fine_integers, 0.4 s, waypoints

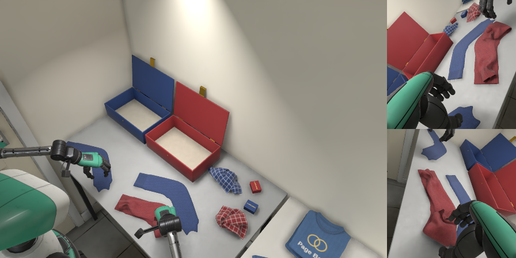R 421 -105 90, -1 -1 -100, 50 87 -1, 55, tips 15 12 124, 21 81 126, 4 82 125, -12 82 121, -27 84 109. L 385 257 124, 1 1 -100, -86 52 -1, 40, tips 15 -20 124, 21 -75 126, 4 -75 125, -12 -75 122, -28 -77 109. Base. Camera 116 -561 1205, 50 47 -73, 67 -74 -1
42065,-10542,9023,-8136,-30306,109,5483,1496,1204,12400,2108,8149,12558,369,8226,12521,-1239,8246,12150,-2739,8412,10886,38496,25736,12444,-15358,27254,26,4015,1501,-1953,12401,2059,-7457,12559,374,-7479,12505,-1235,-7500,12173,-2751,-7697,10886,0,0,0

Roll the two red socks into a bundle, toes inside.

43905,-9917,2335,-7803,-30718,-4049,5460,1503,1183,12399,2105,8167,12558,372,8230,12517,-1236,8263,12152,-2705,8402,10872,38477,25716,12458,-15355,27253,27,4010,1487,-1964,12401,2056,-7452,12561,392,-7483,12463,-1236,-7517,12176,-2739,-7667,10872,-1,2,0
